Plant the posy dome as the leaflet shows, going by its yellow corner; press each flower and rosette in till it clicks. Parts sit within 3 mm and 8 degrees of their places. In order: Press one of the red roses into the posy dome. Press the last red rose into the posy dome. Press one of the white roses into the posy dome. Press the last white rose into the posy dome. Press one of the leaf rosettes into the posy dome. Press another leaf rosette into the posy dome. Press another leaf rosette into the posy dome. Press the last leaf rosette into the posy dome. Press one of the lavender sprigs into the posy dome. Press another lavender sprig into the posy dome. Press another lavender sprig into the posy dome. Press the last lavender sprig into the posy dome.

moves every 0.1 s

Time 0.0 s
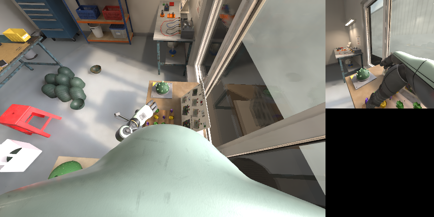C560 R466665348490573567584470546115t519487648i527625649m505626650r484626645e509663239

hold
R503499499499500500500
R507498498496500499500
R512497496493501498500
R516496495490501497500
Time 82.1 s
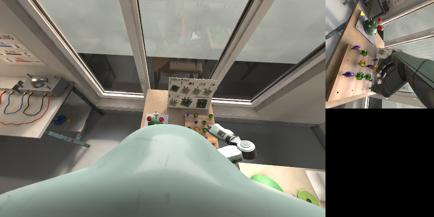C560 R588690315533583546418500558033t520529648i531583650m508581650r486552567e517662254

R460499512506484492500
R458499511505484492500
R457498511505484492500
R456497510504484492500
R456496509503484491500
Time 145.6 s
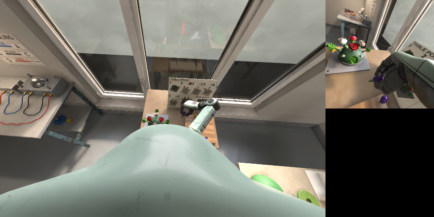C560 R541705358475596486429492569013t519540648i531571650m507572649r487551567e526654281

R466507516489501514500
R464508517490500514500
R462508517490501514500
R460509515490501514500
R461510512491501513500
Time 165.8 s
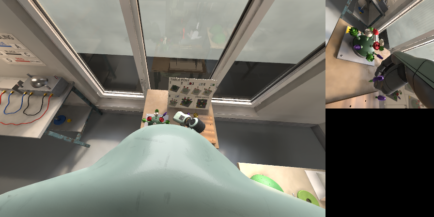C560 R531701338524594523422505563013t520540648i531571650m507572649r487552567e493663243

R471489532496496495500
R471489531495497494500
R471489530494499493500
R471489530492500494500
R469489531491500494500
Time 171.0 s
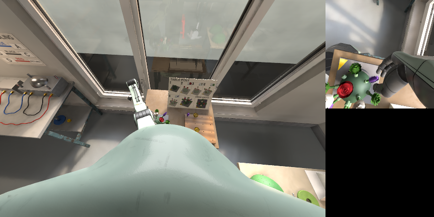C560 R461711370568559457445580524033t519531648i530583649m508582649r487550573e472636314

R507479514504500502500
R518479511506501503500r500500503
R528480506506501503500i500499500
R537484502507501504500
R541488499509501504500
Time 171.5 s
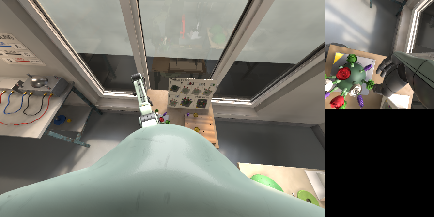C560 R471700376563569464440573534034t519529649i531583650m508583650r487549579e480642308

R545491496511502504500
R549494495512502505500
R552498494513501505500
R553501493515501506500
R553503493515501506500
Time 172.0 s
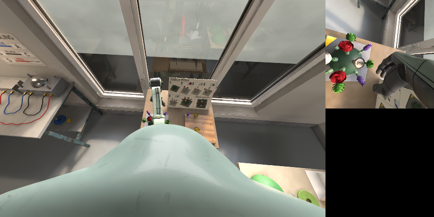C560 R498698374554582482434554552034t519529649i531583650m508583650r487549579e495655290

R552505492515501506500
R551507492515500507500
R550509491515499507500
R550510491514498507500
R549510490513497508500
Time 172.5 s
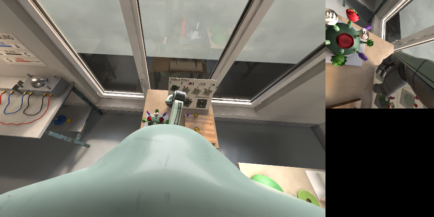C560 R526702371540591507427527563034t519529649i531583650m508583650r487549579e504661271

R549510490511496508500
R548512489509495508500
R546514489507495508500
R542515490505495508500
R533516491503496506500
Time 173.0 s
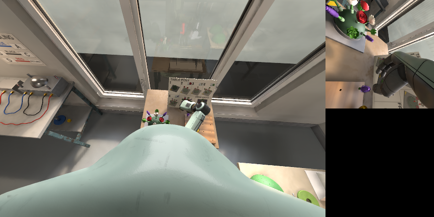C560 R551709366523594526419503558034t519529649i531583650m508583650r487549579e513660269

R520516494501498503500
R509513498500499501500
hold
R499501499
R499500499
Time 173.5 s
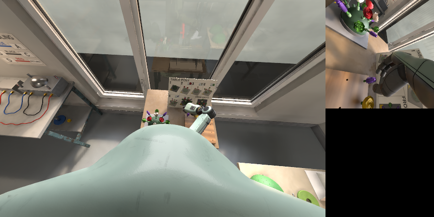C560 R556714364519594528417500556034t519529649i531583650m508583650r487549579e517659270

hold
R500501500
R500505500
R499510500
R500513500
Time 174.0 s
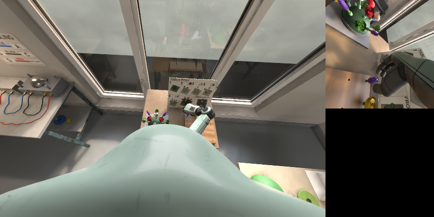C560 R556717364519594528418500557034t519529649i531583650m508583650r487549579e517659270

R500514500501501499500t501504500i500496500m500497500
R500512499t501506500i500494500m500495500
R500509499500500500500i500494500m500495500
R500506500t500505500i500493500m500495500
R500503501t500505500i500493500m500495500
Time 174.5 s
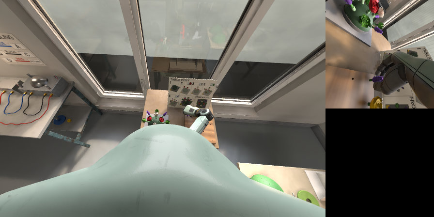C560 R556723364520594528418500557021t520536649i531575651m508576650r487549579e517660270

Rt500505500i500493500m500495500
Rt500500499i500498500m500495500
Rt500500499i500499499m500494500
Rt501513497i499492498m500496498r500500499
Rt502526492i498486495m499492495r500500496
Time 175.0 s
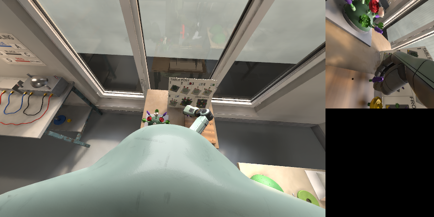C560 R556723364520594528418500557016t519537649i531571651m508572650r487549579e517660270

Rt503529491m499492495
R500498500t503526491i497486495m499490495r500500496
R500494500r500500497
R500491500m500489495r500500497
R500488500r500500497
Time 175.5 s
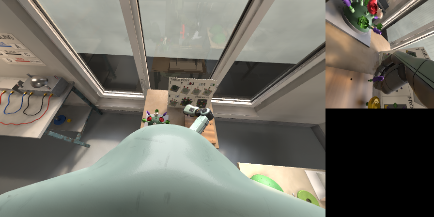C560 R556720364520594528418500557014t519539649i531571650m508572650r487549573e516660270

R500484500r500501497
R500482500
R500483500r500501497
R500487500
hold
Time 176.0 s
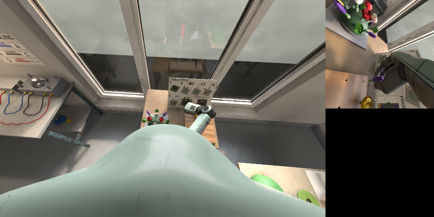C560 R556712364520594528418500557014t519539649i531571651m508572650r487550569e516660270

Rt504525492r500501498
hold
hold
R496494499
R491489497499499498500
R480489494497498496500
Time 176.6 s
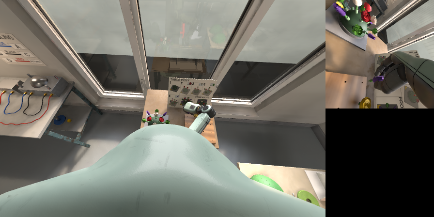C560 R554709363521594528418501557014t519539649i531571651m508572650r487551567e515660269

R468491490496498494500
R458490487496497490500
R452488485496496488500
R451486485496497487500
R454484486497497487500t505525491i497485495r500501500
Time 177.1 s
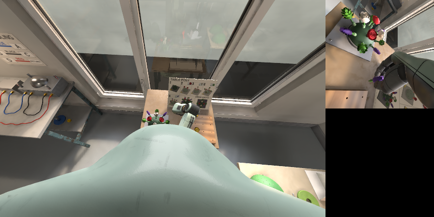C560 R532703356538590522417522551014t519539649i531571651m508572650r487551567e502663257

R458483487498497488500t505526490i497484494
R461483488498497488500t506530489i497483494m499487494
R463484488499497489500t506533487i496481493m499485493
R464485488500496489500t506534486i495481492
R465486488500496489500
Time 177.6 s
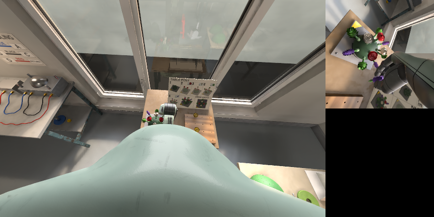C560 R511693349557579523422543546013t519539649i531571651m509572649r487552567e498664246

R466487488500496490500
R467489487500496491500
R468489487501496491500
R468491486502495491500
R467493485502494492500
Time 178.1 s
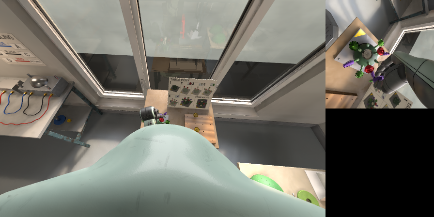C560 R493686342569566530429557541013t519539649i530571651m509572649r487552567e500663242

R466494484501494492500
R466498483502493492500
R466502482503492493500
R466505481503492494500
R466510479503491494500
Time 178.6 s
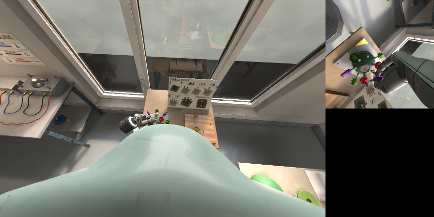C560 R473684332573553543433566535013t519539649i530571651m509572649r487552567e504663242

R467516478504489494500
R467523476505487496500
R469529475505486497500
R477535479505486498500
R485537485505486500500
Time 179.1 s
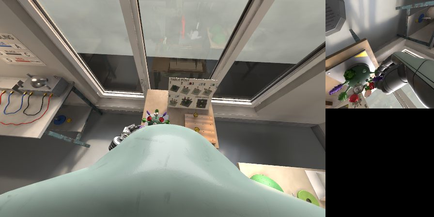C560 R456697321565540565432569525013t519539649i530571651m509572649r487552567e513662241

R495536493504488501500
R504532501503490501500
R509524506502493502500
R511517508501496502500
R508509505
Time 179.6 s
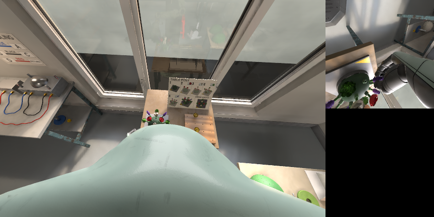C560 R456711321554537576428566519013t519539649i530571651m509572649r487552567e522660236

hold
hold
hold
R501502502
R502503503500499500500
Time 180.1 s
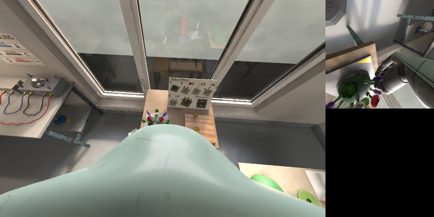C560 R457713322553537577427566518013t519539649i530571651m509572649r487552567e522660236

R503503503
R503503503
R503503503
R504503503
R504503503
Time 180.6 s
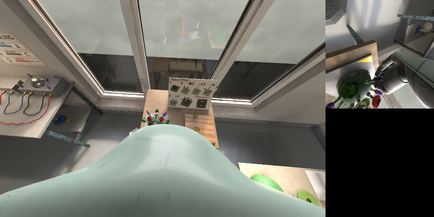C560 R459715324552537577427566518013t519539649i530571650m508572649r487552567e523660235

R500500500
hold
hold
hold
hold
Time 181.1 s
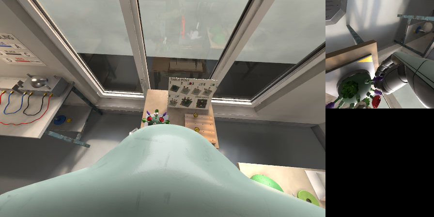C560 R458714324552537577427566518013t519539649i530571651m508572649r487552567e522660235

hold
R499499499
R498498497
R497497496499502500500
R497496496498505499500
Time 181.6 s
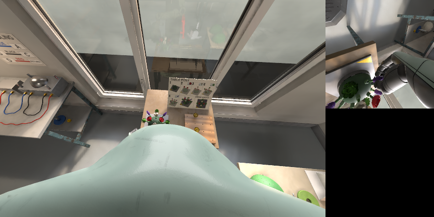C560 R458714322554538575428567519013t519539649i530571651m508572649r487552567e522660235

R497497498498504499500
hold
R500500500
hold
hold
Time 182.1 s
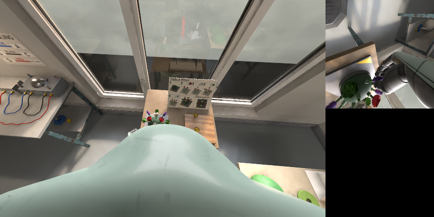C560 R457713322556538574429567519013t519539649i530571651m508572649r487552567e520660237

R501501501
R502502502
R503502503
R504502503
R504503503
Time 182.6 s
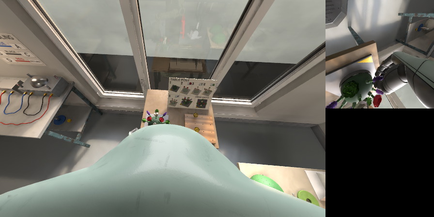C560 R459714323556538574429567519013t519539649i530571651m508572649r487552567e520660236

R504503503
R503503503
R503503503
R504503503
R504503503
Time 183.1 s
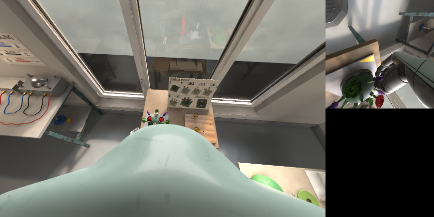C560 R461716325556538574429567519013t519539649i530571651m508572649r487552567e520660235

R503502503
R503502502
R500500500
hold
hold
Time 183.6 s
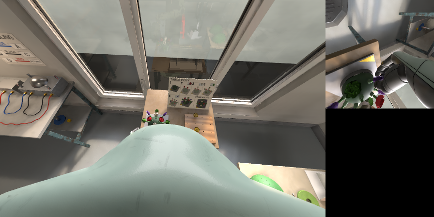C560 R461716325556538574429567519013t519539649i530571651m508572649r487552567e520660234

hold
hold
hold
R501500500t503519494i499489497m499492497
R501500500499499499500t500502500i500499500m500499500
Rt500499500i500501500m500501500
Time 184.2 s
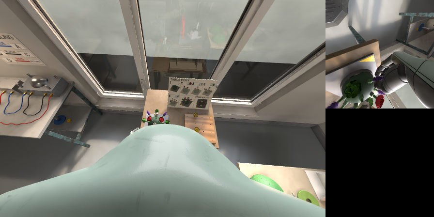C560 R461716325556538574429568518014t519539649i531572651m508572650r487552567e520660235

R501500501500500500500
Rt500500499i499501499m500501499
R500499499t500499500
R495496495t500496500i499504500m500504500
R490491491t500493500i499508499m500509500r500498505
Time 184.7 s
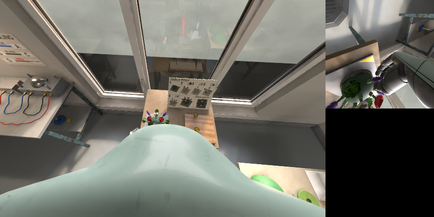C560 R459715323555538574429568518022t519535649i530576651m508576649r487552567e520660235

R489485487500500501500t500493500i500510499m500510500r500499506
R490480485500500503500i501506500m500506501r500499506
R492470486500501505500i501502500m500501500r500499507
R494460487500501505500
R495457488500500500500i500499500r500498505
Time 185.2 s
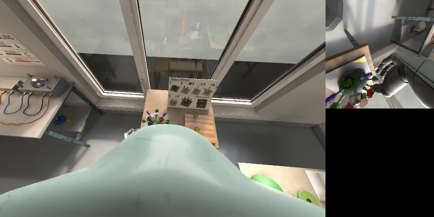C560 R454698316553542574425563518035t519529649i531583650m508583649r487549578e524660237

R495459488500500495500t500498500i500501500m500501500
R495468491500501494500t500495500i500505500m500504500
R497478495500501496500t500492500i500508500m500508500
R499489498t501490500i500510500m500510500
R500496499t501489500i500511500m500511500
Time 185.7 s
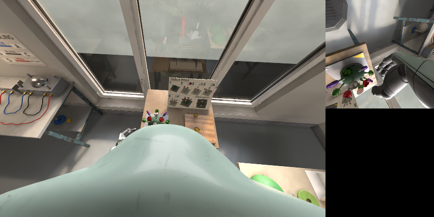C560 R453686312555538574429568518053t519521649i531592650m508592650r487548579e520661241

Rt500488500i500511500m500511500
Rt500488500i500511500m500511500
Rt500488500i500511500m500511500
Rt500490500i500509500m500510500
Ri500506500
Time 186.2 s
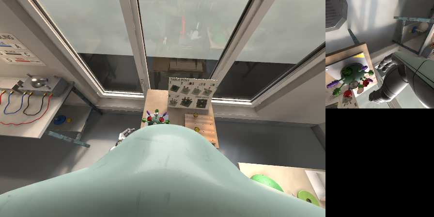C560 R453685312556538574429568518084t519504649i531608650m508608650r487548579e520661242

hold
hold
hold
hold
hold
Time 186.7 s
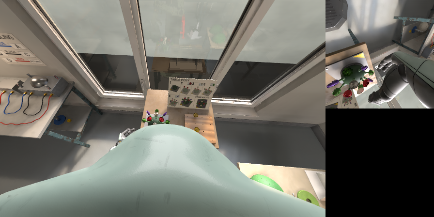C560 R453685312556538574429568519090t519501649i531610650m508611650r487548579e520661242

hold
hold
hold
hold
hold
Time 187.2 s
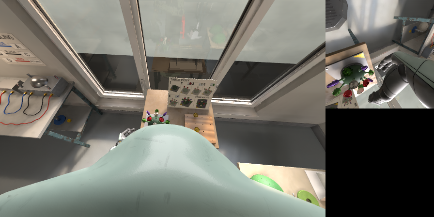C560 R453685312556538574429568519090t519501649i531610650m508611650r487548579e520661242

done
